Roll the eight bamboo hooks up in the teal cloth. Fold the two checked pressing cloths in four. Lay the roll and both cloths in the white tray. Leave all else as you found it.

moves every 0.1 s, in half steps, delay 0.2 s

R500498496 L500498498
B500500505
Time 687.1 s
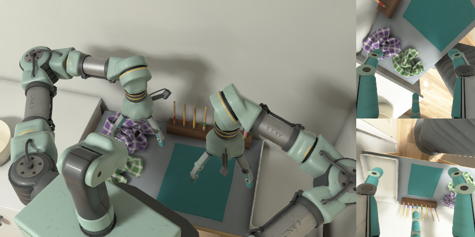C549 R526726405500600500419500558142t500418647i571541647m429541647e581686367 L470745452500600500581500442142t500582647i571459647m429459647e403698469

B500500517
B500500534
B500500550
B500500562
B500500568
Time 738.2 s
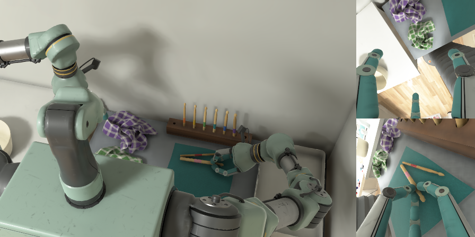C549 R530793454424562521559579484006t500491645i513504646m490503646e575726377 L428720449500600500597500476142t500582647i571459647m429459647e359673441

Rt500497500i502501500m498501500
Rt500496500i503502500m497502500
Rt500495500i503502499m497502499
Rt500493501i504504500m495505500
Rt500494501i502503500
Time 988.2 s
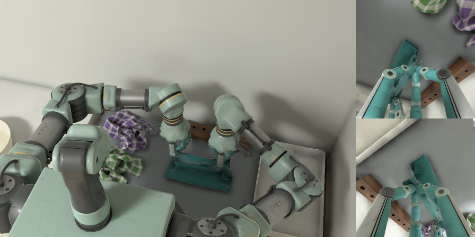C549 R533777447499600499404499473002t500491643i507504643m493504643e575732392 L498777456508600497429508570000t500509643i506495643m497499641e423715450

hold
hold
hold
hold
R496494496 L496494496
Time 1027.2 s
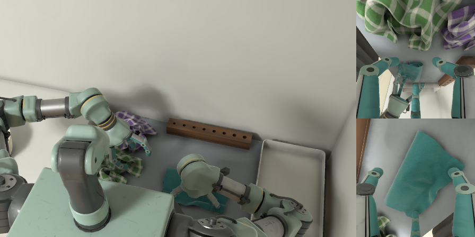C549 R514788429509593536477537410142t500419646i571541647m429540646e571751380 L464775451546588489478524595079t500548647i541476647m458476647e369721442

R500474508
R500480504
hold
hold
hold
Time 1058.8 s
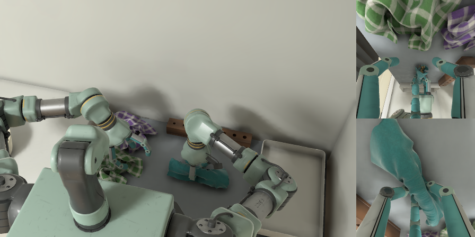C549 R513793447499600499403499474010t500489645i516510646m491503643e562741398 L464775451546588489478524595079t500548647i541476647m458476647e369721442

R500484498
R500484498m502501500e496498504
R500484498t500502499i493496497
R500484498
R500486498
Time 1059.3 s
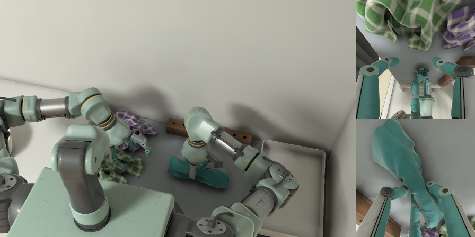C549 R513790447499600499403499474012t500488645i515510646m489504644e563740398 L464775451546588489478524595079t500548647i541476647m458476647e369721442

R500486498t500503499i493495497m504500499
R500486498t500504498i492494496m505499498
R500486498t500505498i490493495m507498497
R500486498t500506497i489493494m508498496
R500486498t500507497i487492494m509497496
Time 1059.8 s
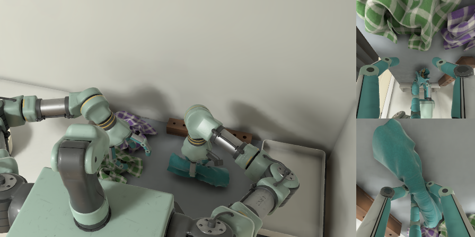C549 R513788447499600499403499474011t500489645i515510646m490503644e563738399 L464775451546588489478524595079t500548647i541476647m458476647e369721442

R500488498t500508496i486491493m510497495
hold
hold
hold
hold
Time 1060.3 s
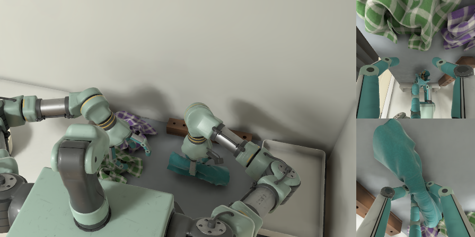C549 R513786447499600499403499474010t500489645i515510646m491503644e564737399 L464775451546588489478524595079t500548647i541476647m458476647e369721442

Rt500501500i496497498m501502500
Rt500504498i491494495m506499497
Rt500508496i486491493m511496495
hold
hold
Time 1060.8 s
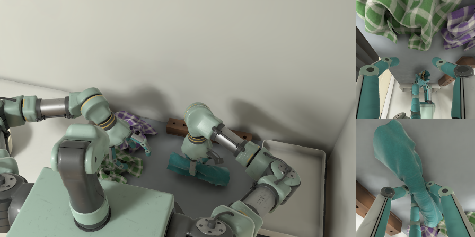C549 R513786447499600499403499474011t500489645i515510646m490503644e564737399 L464775451546588489478524595079t500548647i541476647m458476647e369721442

Ri486491492
hold
hold
hold
hold
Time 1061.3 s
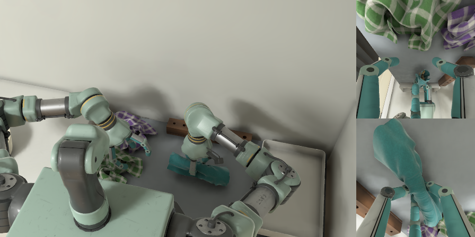C549 R513786447499600499403499474010t500489645i515509646m491503644e564737399 L464775451546588489478524595079t500548647i541476647m458476647e369721442

R500502496
R500508496
R500514496
R500514496
R498516498
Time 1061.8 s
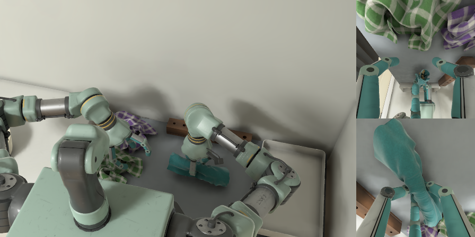C549 R513787447499600499403499474010t500489645i515509646m491503644e564738399 L464775451546588489478524595079t500548647i541476647m458476647e369721442

R498516496
R498516496
R500514496
hold
hold
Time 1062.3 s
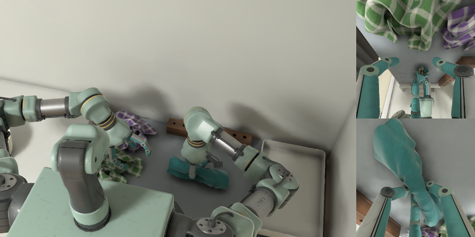C549 R513791447499600499403499474010t500489645i515509646m491503644e563741398 L464775451546588489478524595079t500548647i541476647m458476647e369721442

hold
hold
hold
hold
hold
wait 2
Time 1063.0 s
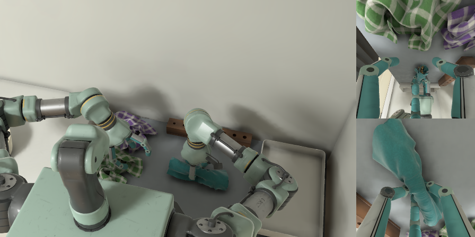C549 R513792447499600499403499474010t500489645i515509646m491503644e563741398 L464775451546588489478524595079t500548647i541476647m458476647e369721442

hold
hold
R500498498
hold
hold
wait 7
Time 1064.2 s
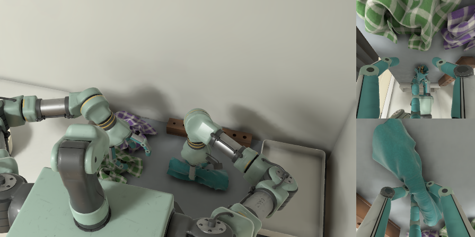C549 R513792447499600499403499474010t500489645i515509646m491503644e563741398 L464775451546588489478524595079t500548647i541476647m458476647e369721442

hold
hold
R502496504
R505496512
R507496518
